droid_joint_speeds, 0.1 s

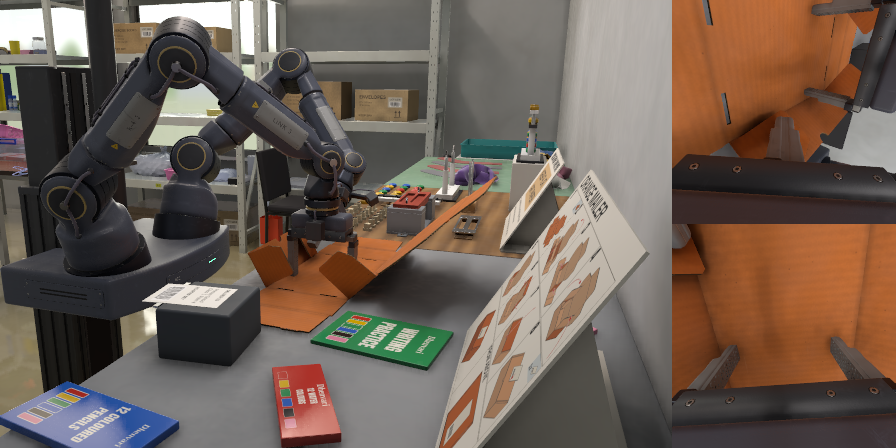R joints -15 48 9 92 -32 54 -43, 482 -41 835, 0 0 -100, 100 -5 0, 110. L joints 19 39 16 106 27 50 -34, 421 79 862, -12 -78 -62, -10 -61 79, 0. Torso joints 456. Base. Camera 838 -1050 1195, -30 92 -24, 95 31 1

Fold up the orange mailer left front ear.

[0.00, 0.00, 0.00, 0.00, 0.00, 0.00, 0.00, 0.00, -0.06, 0.10, -0.08, -0.55, -0.12, 0.42, 0.21, 1.00, 0.000, 0.000, 0.000, 0.00]
